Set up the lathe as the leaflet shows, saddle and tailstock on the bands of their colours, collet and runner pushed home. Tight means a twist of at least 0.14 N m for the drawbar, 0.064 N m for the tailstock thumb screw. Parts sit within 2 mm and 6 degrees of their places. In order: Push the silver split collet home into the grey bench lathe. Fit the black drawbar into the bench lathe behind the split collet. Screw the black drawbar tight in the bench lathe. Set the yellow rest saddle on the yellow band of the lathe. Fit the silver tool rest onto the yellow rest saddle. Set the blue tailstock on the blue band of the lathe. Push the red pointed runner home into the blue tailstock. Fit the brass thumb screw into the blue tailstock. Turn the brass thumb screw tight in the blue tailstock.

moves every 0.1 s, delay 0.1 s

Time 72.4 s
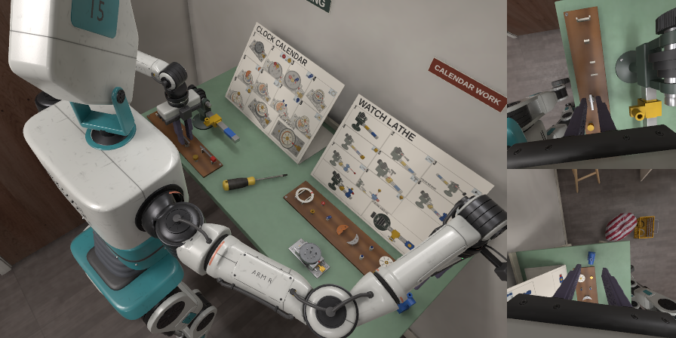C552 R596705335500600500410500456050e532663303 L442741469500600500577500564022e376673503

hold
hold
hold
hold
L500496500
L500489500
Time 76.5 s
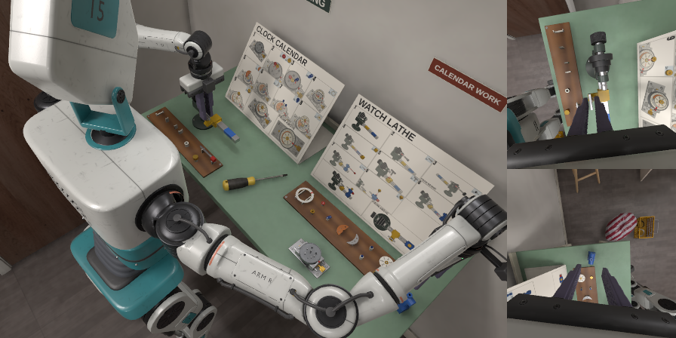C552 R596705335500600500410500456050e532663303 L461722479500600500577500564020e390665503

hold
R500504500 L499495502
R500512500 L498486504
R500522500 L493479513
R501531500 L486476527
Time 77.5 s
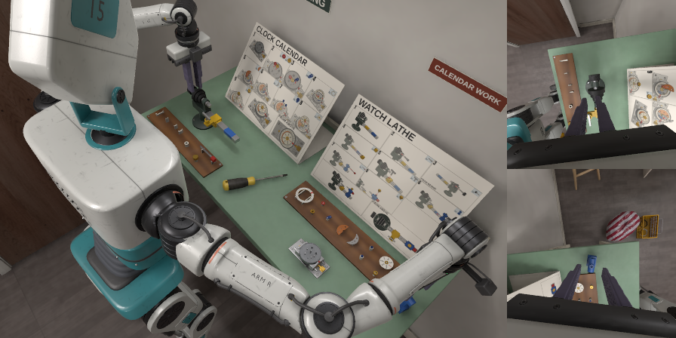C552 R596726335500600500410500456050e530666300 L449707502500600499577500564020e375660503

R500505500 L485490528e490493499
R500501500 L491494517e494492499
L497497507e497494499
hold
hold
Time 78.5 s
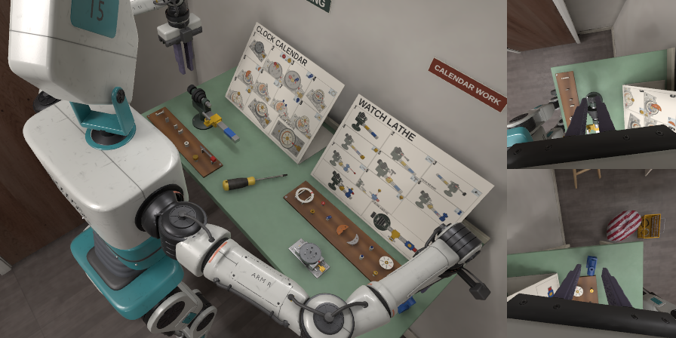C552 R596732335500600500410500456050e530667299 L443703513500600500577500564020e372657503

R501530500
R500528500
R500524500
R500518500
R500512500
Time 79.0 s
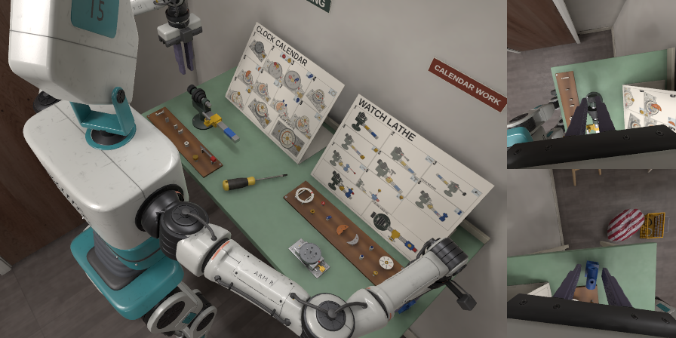C552 R596745335500600500410500456050e530669300 L443703513500600500577500564020e372657503

R500506501
hold
hold
R500500500500500500460
R500500499500500500460
R500500499500500500460
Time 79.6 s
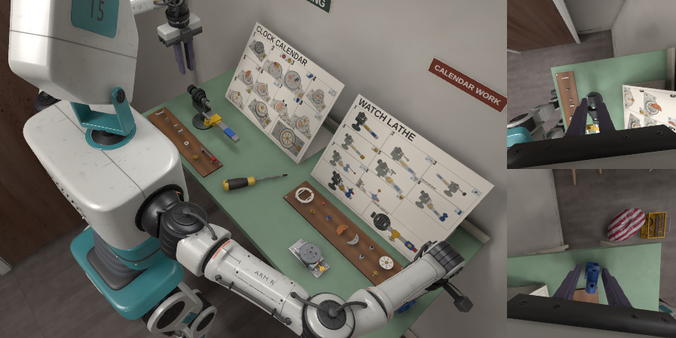C552 R596747335500600500410500456050e530669300 L443703513500600500577500564020e372657503

hold
R500500500500500500464
hold
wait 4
R498490502
R495481507
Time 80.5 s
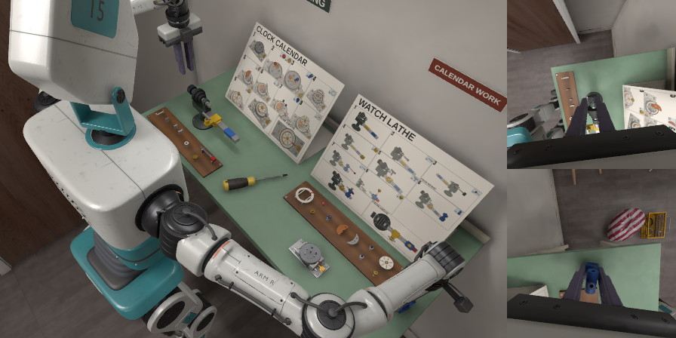C552 R596746335500600500410500456030e530669299 L443703513500600500577500564020e372657503

R486477518500499500500
R475477528500498500500
R469481535500498500500
R467486538501498501500
R466490540501497501500
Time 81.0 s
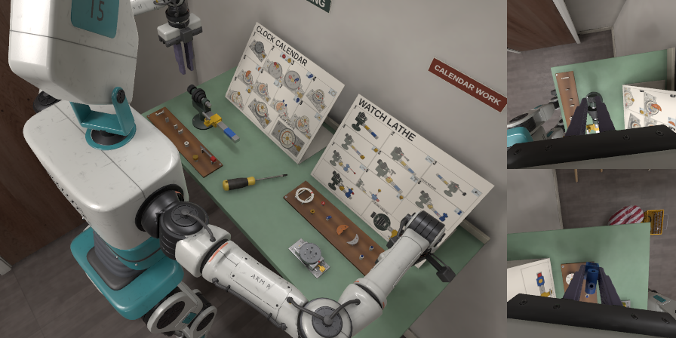C552 R584736348501600500411501454030e529667297 L443703513500600500577500564020e372657503

R466493540500497501500
R466494540500498501500
R465495540500498500500e509499512
R465496540500497500500e510498515
R466496540501497501500e511500519
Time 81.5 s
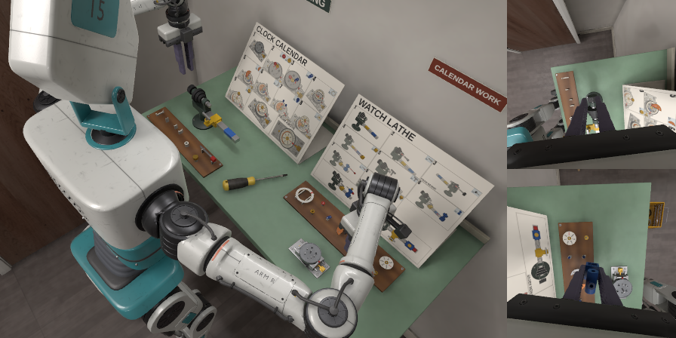C552 R565733370501600499414500450030e532668302 L443703513500600500577500564020e372657503

R466498540501497501500e512502523
R466498540500497500500e512503525
R465498540500497500500e513502531
R465499540e512502533
R466499540501498501500e511501537
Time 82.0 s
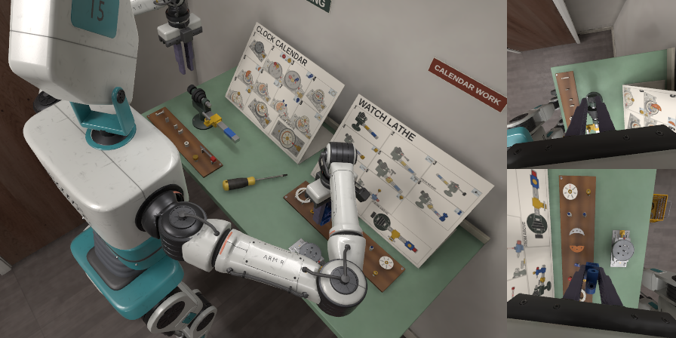C552 R546732392501600500417500445030e538668316 L443703513500600500577500564020e372657503

R466499540501497501500
R466499539500497500500
R466499540500497500500
R466500540501497500500
R466500540501498500500
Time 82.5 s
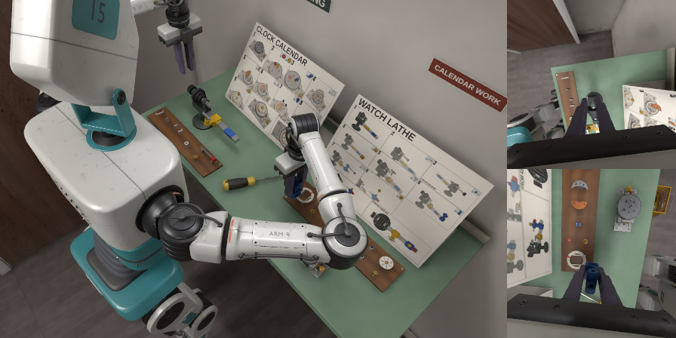C552 R527732414500600499419500441030e543670338 L443703513500600500577500564020e372657503

R465500540501498500500
R465500540500497500500
R466500540500497500500
R466500540501498500500
R466500540501498500500
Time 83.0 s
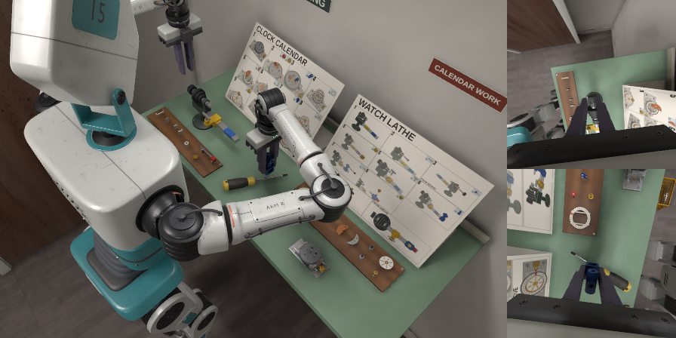C552 R508733436500600499422500437030e539671366 L443703513500600500577500564020e372657503

R467500539501498500500
R470500536
R474500530
R482499521 L500500500
R489499513
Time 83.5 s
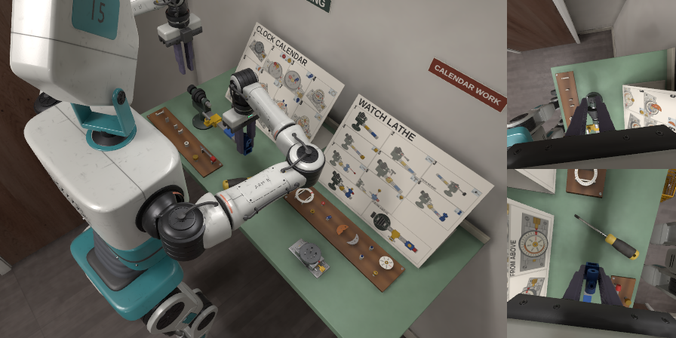C552 R492733455500600500424500436030e528671388 L443703513500600500577500564020e372657503

R495499506
hold
hold
hold
hold
R499499501
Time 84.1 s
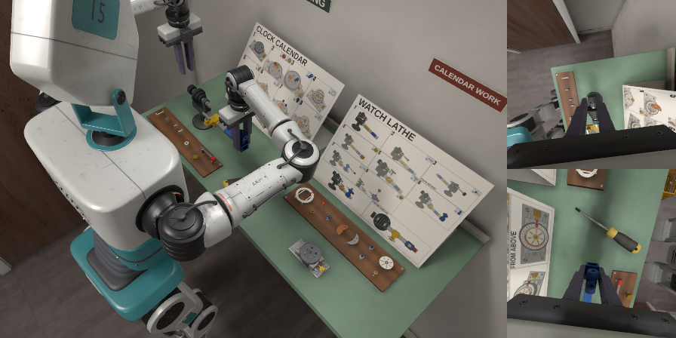C552 R490733457500600500423500436030e525671391 L443703513500600500577500564020e372657503

R498499502
R498499503
R498499503
R497499504
R497499504
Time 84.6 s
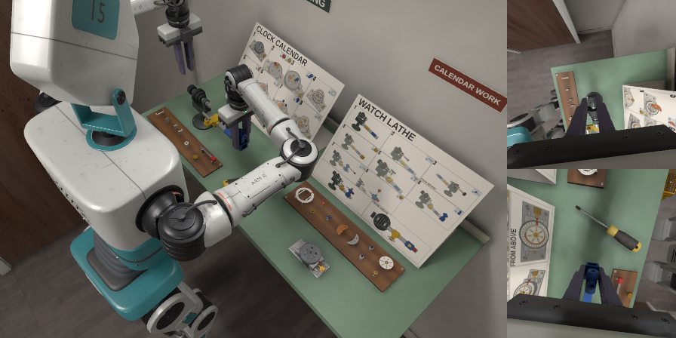C552 R489733459500600500424500436030e525671392 L443703513500600500577500564020e372657503

R496499504
R496499504
R497499503
hold
hold
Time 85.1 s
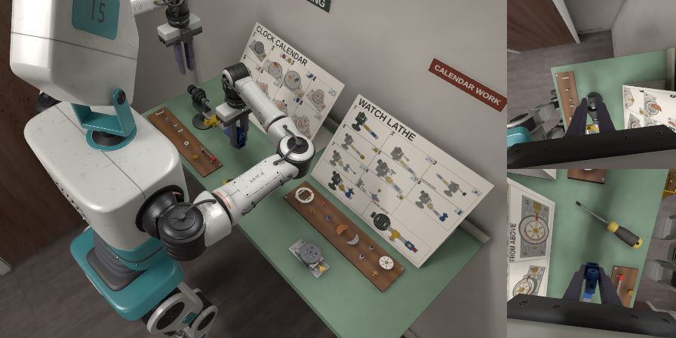C552 R487733461500600500423500436030e523671394 L443703513500600500577500564020e372657503

hold
R494499508
R487499515
R484499518
R486499517
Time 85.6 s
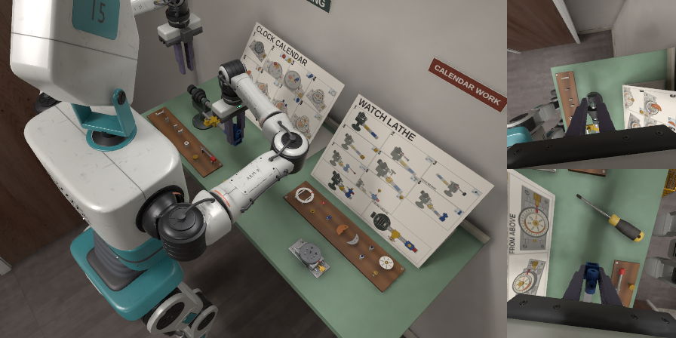C552 R484733465500600500423500436030e520671398 L443703513500600500577500564020e372657503

R490498512
R495498506
R498498503
hold
hold
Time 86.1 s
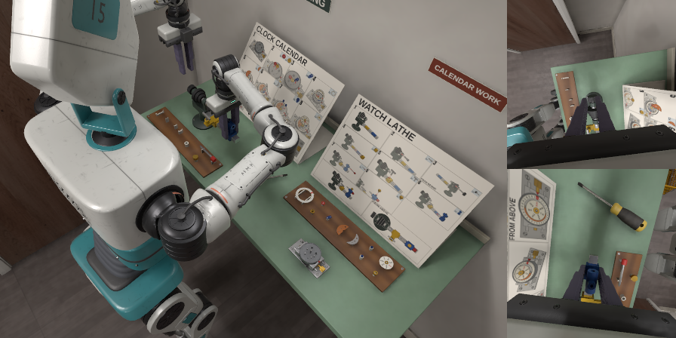C552 R480733469500600500423500436030e514670403 L443703513500600500577500564020e372657503

hold
hold
hold
hold
R500499500500500500516
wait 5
R500495499 L498500502
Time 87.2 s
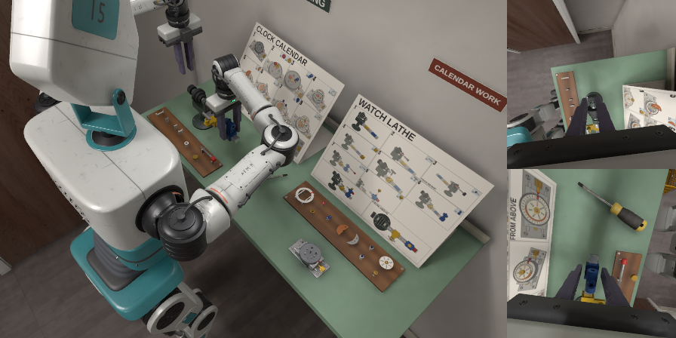C552 R480733470500600500423500436046e514670403 L443703513500600500577500564020e372657503

R500485499 L494500506
R500473500500500500484 L492500509
R500462500 L493500509
R498461498 L495500507
R495469493
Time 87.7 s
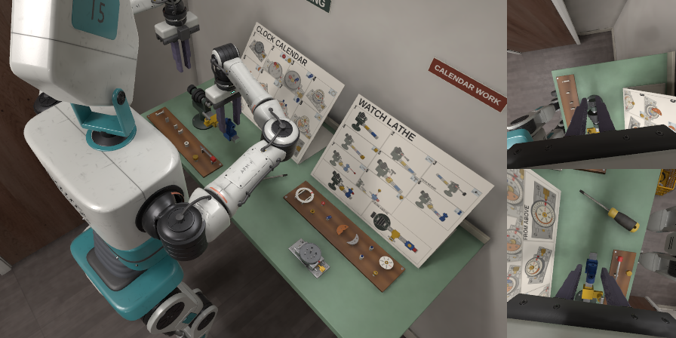C552 R480719469500600500423500436043e514662403 L440703517500600500577500564020e369658503

R490483484 L499500501
R486500475
R483516470
R481528469
R483535473
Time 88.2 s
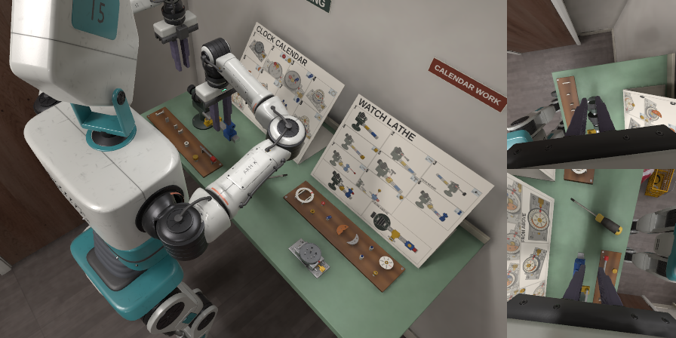C552 R474716459501600501423501436030e518662399 L439703517500600500577500564020e369658503

R487538479
R491533486
R496524493
R499514497
R499506499
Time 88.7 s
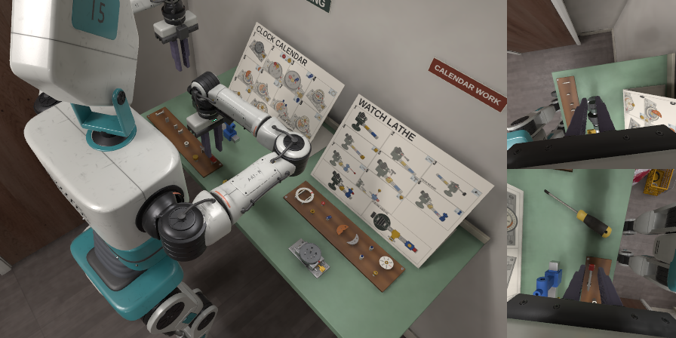C552 R468735449500600500423500436030e521672396 L439703517500600500577500564020e369658503

hold
hold
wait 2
R500510500
R500519500
R500519500
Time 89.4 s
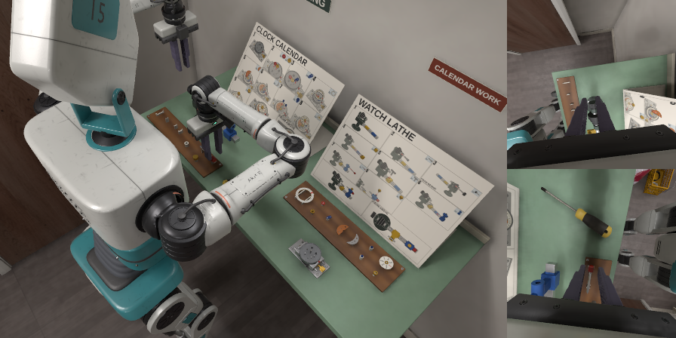C552 R468738449500600500423500436030e521675396 L439703517500600500577500564020e369658503

R500514501
R500508500
hold
hold
R500499500500500500470
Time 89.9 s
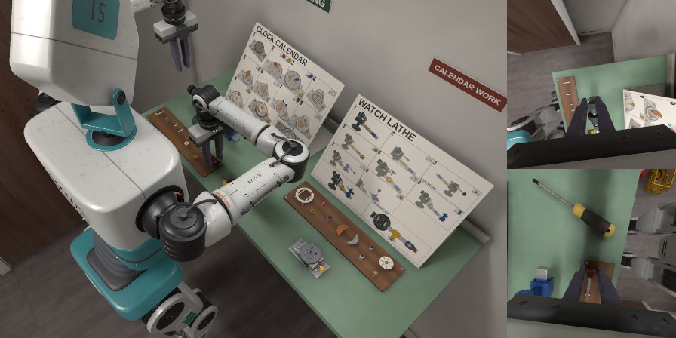C552 R468743449500600500423500436030e521677396 L440703517500600500577500564020e369658503

hold
hold
hold
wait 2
R500499500
R502493500
